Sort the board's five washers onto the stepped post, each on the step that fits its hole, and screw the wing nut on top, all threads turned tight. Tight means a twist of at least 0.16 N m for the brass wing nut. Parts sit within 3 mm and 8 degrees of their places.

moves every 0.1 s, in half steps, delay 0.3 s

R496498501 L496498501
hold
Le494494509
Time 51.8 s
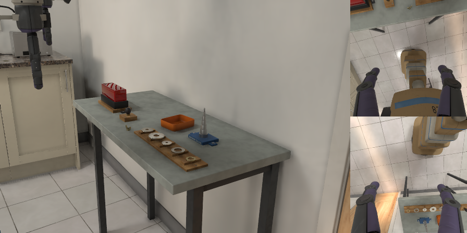C518 R422533429500600500460500591126t500426646i500574647e385463387 L395521523500600500540500408126t500575646i500426647e335466522

R498496501 Le488488515
hold
Le494496509
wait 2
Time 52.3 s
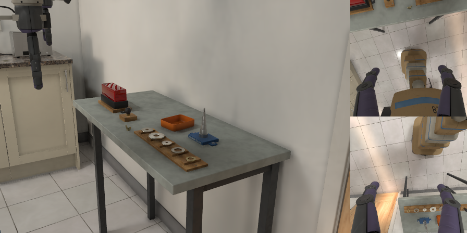C518 R422533429500600500460500591126t500426646i500574647e385463387 L395521523499600500540501409126t500575646i500426647e333464524

hold
B501500500
B504501500
R498498501 B509502500
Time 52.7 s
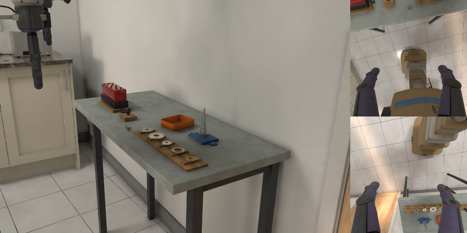C518 R422533429500600500460500591126t500426646i500574647e385463387 L395521523499600500540500408126t500575646i500426647e332463525

B514503500
B519504500
B524505500
B528506500
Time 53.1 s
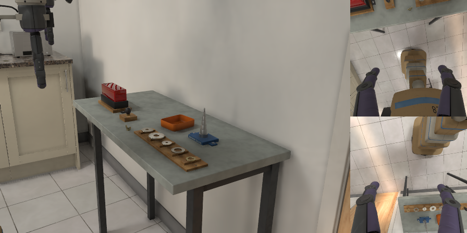C518 R425533431500600500460500591126t500426646i500574647e389463389 L398521525500600500540500408126t500575646i500426647e335463527

B532507500
B535508500
B539508500
B542509500
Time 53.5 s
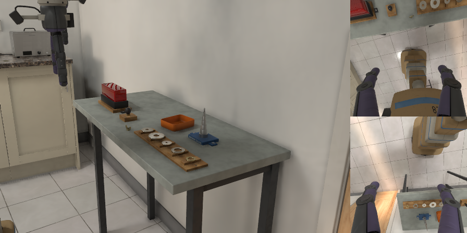C518 R435533439500600500460500591126t500426646i500574647e398463397 L409521532500600500540500408126t500575646i500426647e345463534

B543509500
B545509500
B546510500
B547510500
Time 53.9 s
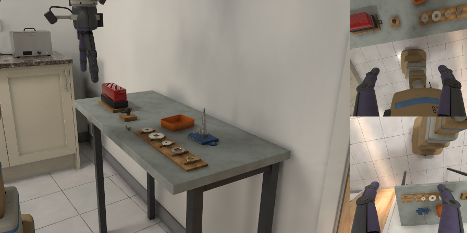C518 R450533450500600500460500592126t500426646i500574647e413463407 L424521543499600500540500408126t500575646i500426647e360463545

B547510500
B546510500
L496498501 B545509500
B543509500
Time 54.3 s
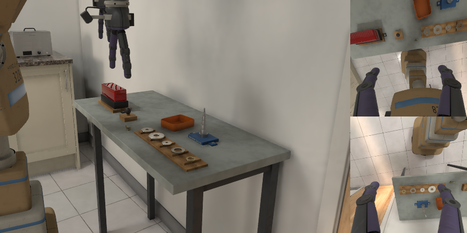C518 R467533462500600500460500592126t500426646i500574647e430463420 L441521555500600500540500408126t500575646i500426647e377463557

B539509500
B536508500
B535507500
B530506500
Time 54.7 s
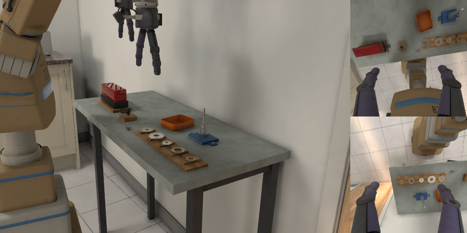C518 R483533473500600500460500592126t500426646i500574647e446463431 L457521567499600500540500408126t500575646i500426647e392463569

B526506500
B521505500
B516503500
B512502500
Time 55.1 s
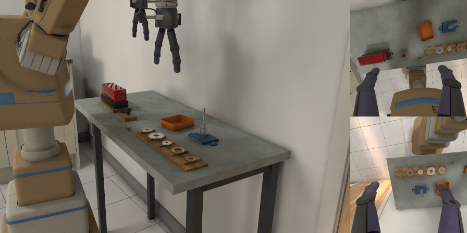C518 R495533481500600500460500592126t500426646i500574647e457463439 L468521575499600500540500408126t500575646i500426647e404463577

B507501500
hold
hold
hold
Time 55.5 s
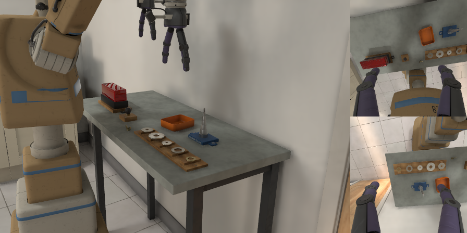C518 R499533485500600500460500592126t500426646i500574647e462463442 L472521578500600500540500408126t500575646i500426647e408463580

hold
hold
R498516501t500509500i500491500
R497536503500498500500t500512500i500488500
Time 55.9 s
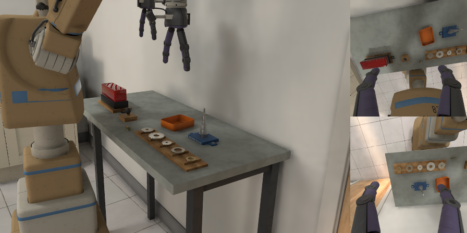C518 R499533485500600500460500591126t500426646i500574647e462463442 L472521578500600500540500408126t500575646i500426647e408463580

R499556504500496500500t500511500i500489500
R499572504500494500500t500508499i500490499
R501584504500494498500t500506500i500489500
R500590506500496498500t500506500i500489500
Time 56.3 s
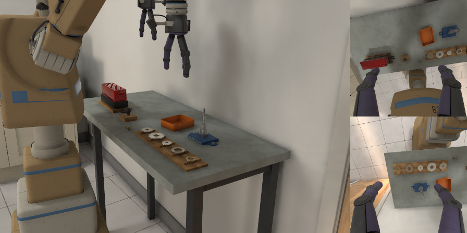C518 R499541485500600500458500591109t500437646i500563647e466467440 L472521578500600500540500408126t500575646i500426647e408463580

R499592506500496500500t500506500i500488500e550554498
R499594506502494500500t500507500i500489500e554562499
R500594506502494499500t500507500i500489500e551566503
R501592504500494498500t500508500i500495500
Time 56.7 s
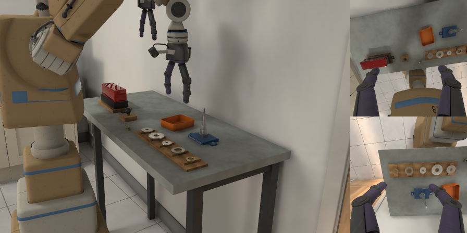C518 R500562486499600499455500589090t500444646i500550647e476477439 L472521578500600500540500408126t500575646i500426647e408463580

R501584504500494498500t500508500i500495500e539562510
R499572506500496498500t500508500i500496500e531554508
R499550504500498498500t500508500e519536507
R500534502500498498500t500502500i500490499
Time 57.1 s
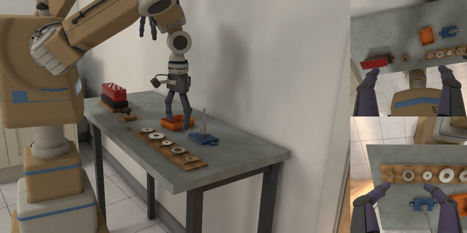C518 R501583487499600500451500587071t500453646i500541647e486490440 L472521578500600500540500408126t500575646i500426647e408463580

R498514501t500503500i500499500
hold
L496498501
hold
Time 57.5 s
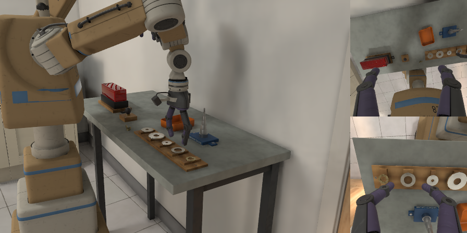C518 R501591488500600500449500586058t500459646i500534646e489496441 L472521578500600500540500408126t500575646i500426647e408463580

hold
hold
hold
R496494501
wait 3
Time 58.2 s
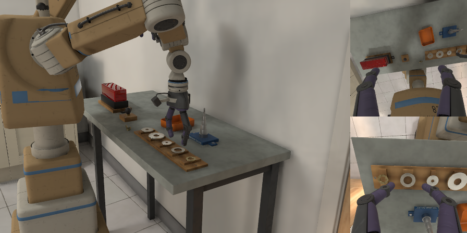C518 R501591488500600500449500586060t500461646i500537647e489496441 L472521578500600500540500408126t500575646i500426647e408463580

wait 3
R500506502t500505500i500495500
R500516500500498500500e510522502
R500522500t500505500i500495500e511528497
R500522500t500505500i500495500e510528501
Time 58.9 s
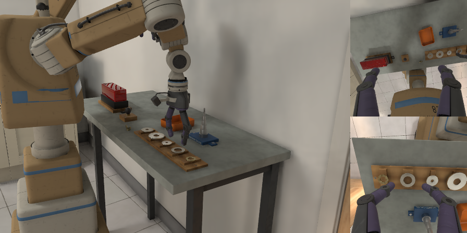C518 R501592488500600500449500586059t500462646i500537647e489496441 L472521578500600500540500408126t500575646i500426647e408463580

R500520500500500500500t500505500i500495500
R498516501t500505500i500494500
R498510501t500505500i500494500
R498504500t500506500i500494500
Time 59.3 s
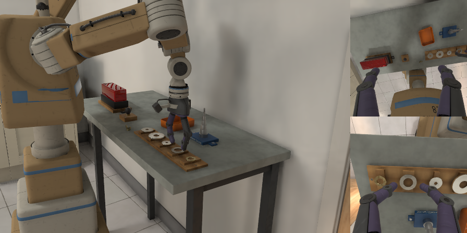C518 R502597488500600500449500586046t500469646i500531647e491502441 L472521578500600500540500408126t500575646i500426647e408463580

Rt500506500i500494500
Rt500506500i500494500
Rt500506500i500494500
Rt500506500i500494500
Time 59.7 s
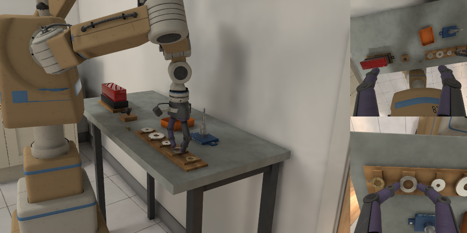C518 R502599488500600500449500586033t500475646i500525647e492503442 L472521578500600500540500408126t500575646i500426647e408463580

Rt500506500i500494500
Rt500503499i500496499
Rt500506498i500491497
Rt500509496i500486495
Rt500510496i500485494
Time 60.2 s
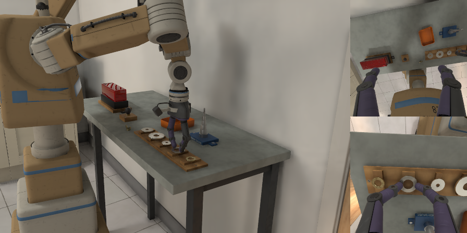C518 R502599488500600500449500586026t500479647i500522648e492503441 L472521578500600500540500408126t500575646i500426647e408463580

hold
R498496501
R498480501
R499458504
R506442516
R517434531
R527428546
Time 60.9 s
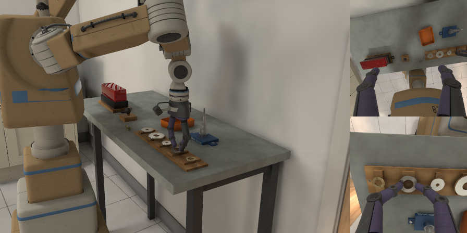C518 R502596488500600500449500586026t500479646i500522647e491500441 L472521578499600500540500408126t500575646i500426647e408463580

R533424556
R536420561e486456571
R537422563e482456580
R540434568e478464594
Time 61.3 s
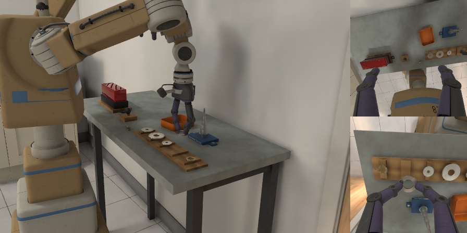C518 R507582495500600500449500586026t500479646i500522647e489493449 L472521578500600500540500408126t500575646i500426647e408463580

R545450573e478480610
R546474572
R539498564
R527528546
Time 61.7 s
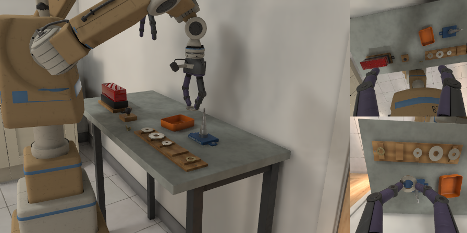C518 R516567510499600500449500586026t500479646i500522647e485485469 L472521578500600500540500408126t500575646i500426647e408463580

R514552526
R506564510
R500568500
R497568497
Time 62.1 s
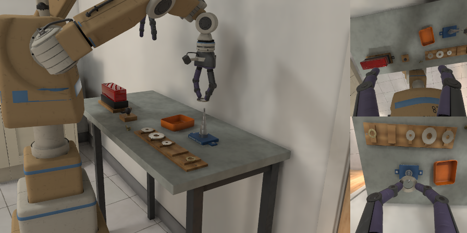C518 R524569522499600500448500586026t500479646i500522647e484492484 L472521578500600500540500408126t500575646i500426647e408463580

R496566499
R496554499
R498538500
R498518500
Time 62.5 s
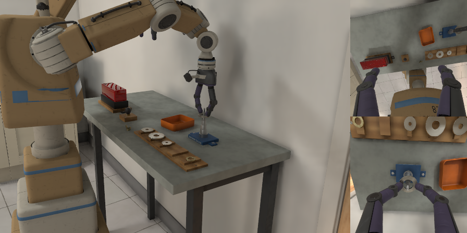C518 R525583523499600500449500586026t500479646i500522647e487498484 L472521578500600500540500408126t500575646i500426647e408463580

hold
hold
hold
hold
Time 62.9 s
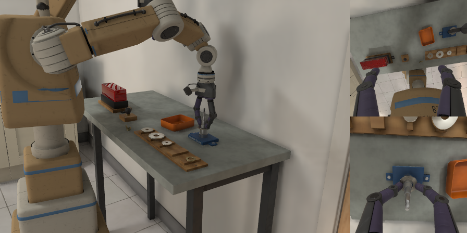C518 R525592523500600500449500586026t500479646i500522647e489504483 L472521578500600500540500408126t500575646i500426647e408463580

hold
R496496499
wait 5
R494498499
R495500497
R497500497
R496500499
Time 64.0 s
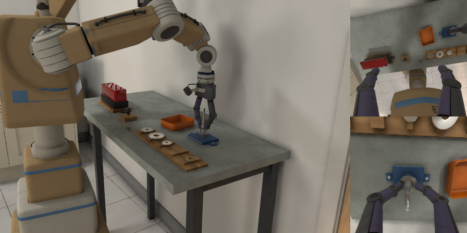C518 R525592523500600500449500586026t500479646i500522647e489504483 L472521578500600500540500408126t500575646i500426647e408463580

R496502501
R496502501
R496502499
R496502499
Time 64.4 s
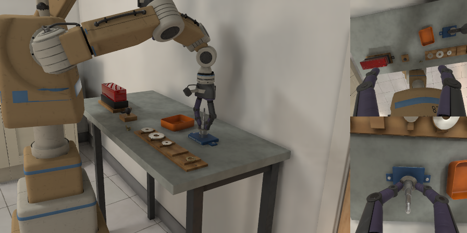C518 R525593522500600500449500586026t500479646i500522647e489504483 L472521578500600500540500408126t500575646i500426647e408463580

R496502499
R496506499e503518505
R496508499e502520507
R498508500e503518505
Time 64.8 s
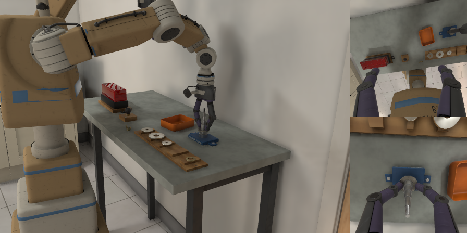C518 R525594522500600500449500586026t500479646i500522647e490505483 L472521578500600500540500408126t500575646i500426647e408463580

R496506499e500512506
R496502499
hold
hold
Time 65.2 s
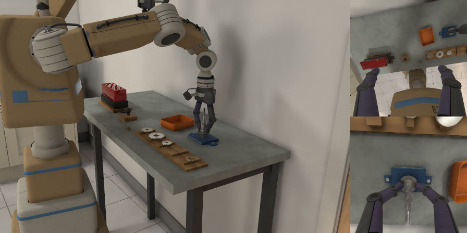C518 R525596522500600500449500586026t500479646i500522647e490508483 L472521578500600500540500408126t500575646i500426647e408463580

Ri500485495
Rt500503498i500493497
Rt500489500i500508500
Rt500480500i500518500
Rt500480500i500521500
Ri500515500
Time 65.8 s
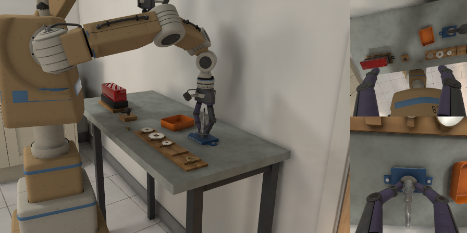C518 R525596522500600500449500586027t500478646i500521646e490508483 L472521578500600500540500408126t500575646i500426647e408463580

hold
Rt500499500i500502500
hold
hold
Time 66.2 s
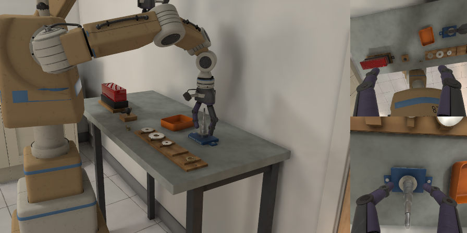C518 R525596522500600500449500586066t500458646i500541647e490508483 L472521578500600500540500408126t500575646i500426647e408463580

R496494499
R492484498
R485472494
R469472484
R451476475
R430478476
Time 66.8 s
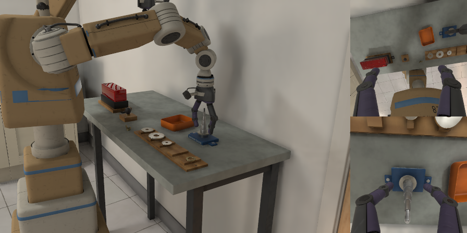C518 R524593522500600500449500586066t500458646i500541647e490505481 L472521578500600500540500408126t500575646i500426647e408463580

R415482485
R401486493e501488473
R394490502e497486489
R401492506e495486505
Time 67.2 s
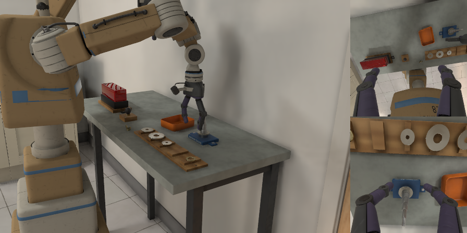C518 R510589517501600500449500586066t500458646i500541647e492501469 L472521578499600500540500408126t500575646i500426647e408463580

R412496506e493484513
R433504505e494490517
R452514502e498504514
R473524501e503516511
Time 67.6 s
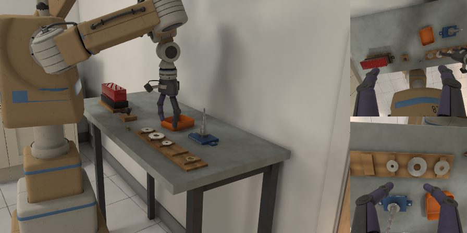C518 R489588518501600500449500586066t500458646i500541647e491497468 L472521578500600500540500408126t500575646i500426647e408463580

R487528501
R498516500
R498504500
hold
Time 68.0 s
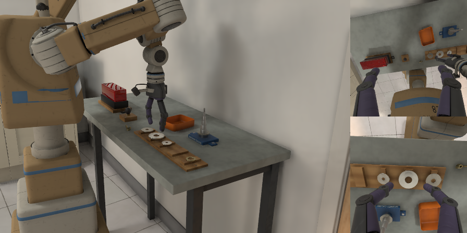C518 R483593518500600500449500586066t500458646i500541647e491499471 L472521578500600500540500408126t500575646i500426647e408463580

hold
R498506501t500505500i500495500
R498514501
R498518500t500505500i500495500
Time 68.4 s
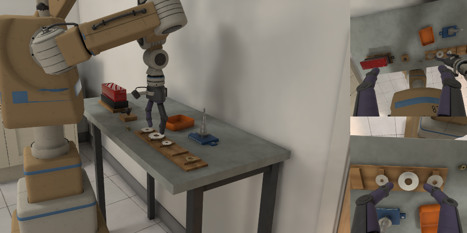C518 R483594518500600500449500586066t500458646i500541647e491500471 L472521578500600500540500408126t500575646i500426647e408463580

R500516500t500505500i500495500
R498510500t500505500i500495500
R498504501500502498500t500505500i500495500
R498500501t500505500i500495500
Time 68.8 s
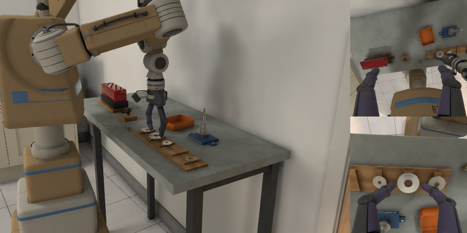C518 R483598518500600500449500586055t500464646i500536647e492503472 L472521578500600500540500408126t500575646i500426647e408463580

R498498500500500500500t500505500i500495500
Rt500505500i500495500
Rt500505500i500494500
Rt500505500
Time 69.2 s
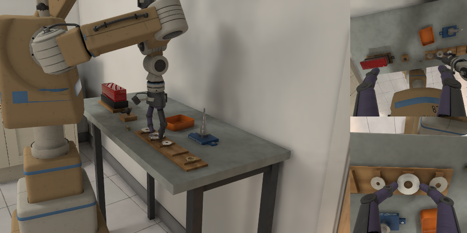C518 R483599518500600500449500586044t500470646i500530647e492503472 L472521578500600500540500408126t500575646i500426647e408463580

Rt500505500i500494500
Rt500502499i500497499
Rt500505498i500491497
Rt500508497i500486496
Rt500510497i500485496
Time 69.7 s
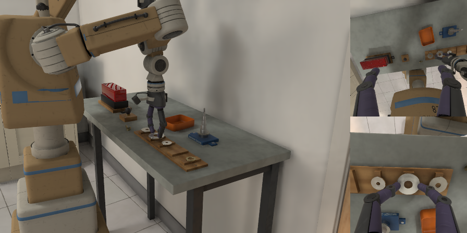C518 R483599518500600500449500586037t500474646i500528647e492503472 L472521578500600500540500408126t500575646i500426647e408463580

R498496500
R498480500
R500460502
R512446503
R526438503
R545432503
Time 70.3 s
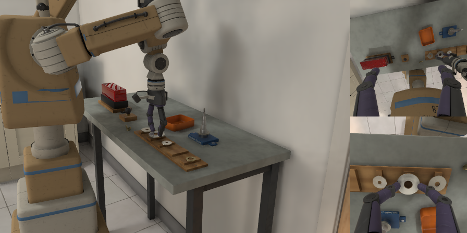C518 R483595518500600500449500586037t500474646i500527647e492501471 L472521578500600500540500408126t500575646i500426647e408463580

R558428507
R562428508e480458507
R564428506e471448517
R572430508e470456529
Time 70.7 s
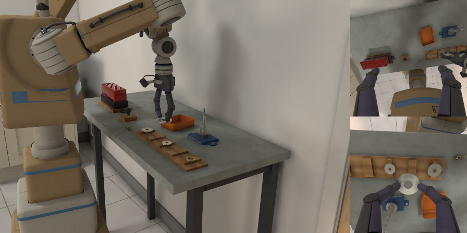C518 R493580519500600500449499586037t500474646i500527647e489493468 L472521578500600500540500408126t500575646i500426647e408463580

R576442509
R577464507
R574488509
R562514508
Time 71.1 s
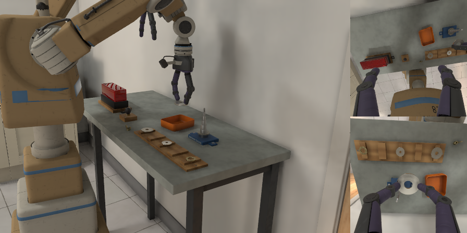C518 R509566521499600500449499586037t500474646i500527647e483484473 L472521578500600500540500409126t500575646i500426647e408463580

R544534505
R522552502
R502562499
R497566497
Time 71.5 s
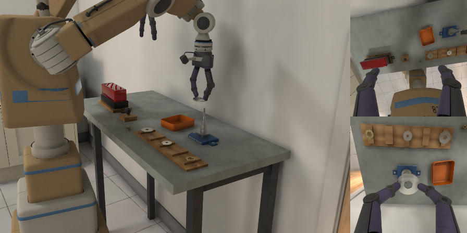C518 R524569522499600500449499586037t500474646i500527647e483490484 L472521578500600500540500408126t500575646i500426647e408463580

R496560499
R496550501
R496534501
R496516499
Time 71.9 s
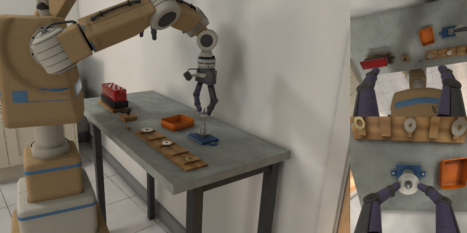C518 R525583522499600500449500586037t500474646i500527647e487498483 L472521578500600500540500408126t500575646i500426647e408463580

hold
hold
hold
hold
